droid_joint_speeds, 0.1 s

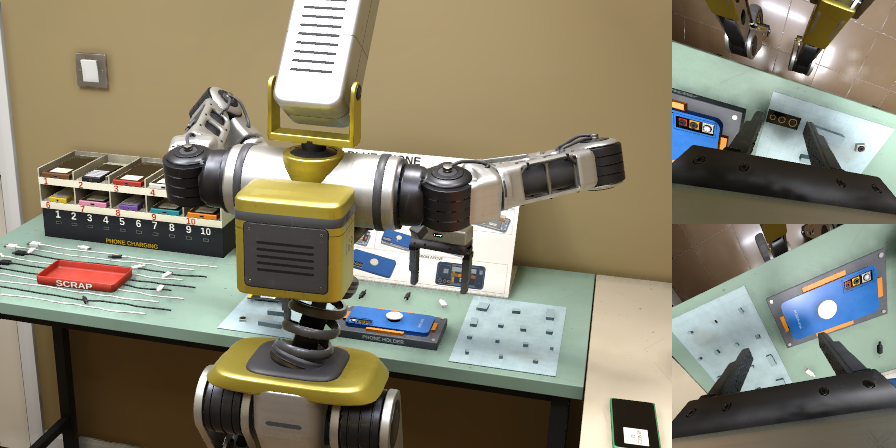R joints 101 56 -114 137 -96 76 -88, 293 -187 117, 0 0 -100, 19 98 0, 92. L joints 100 15 -132 131 -106 53 -62, 237 72 31, -5 0 -100, -4 100 0, 57. Torso joints 419. Base. Camera -1453 -405 871, 91 22 -34, 24 -97 1

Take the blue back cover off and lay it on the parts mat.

[-0.06, -0.29, 0.06, -0.05, 0.00, -0.03, -0.69, 0.17, 0.03, 0.50, 0.27, -0.16, 1.02, -0.10, -0.14, 0.68, 0.000, 0.000, 0.000, 0.00]
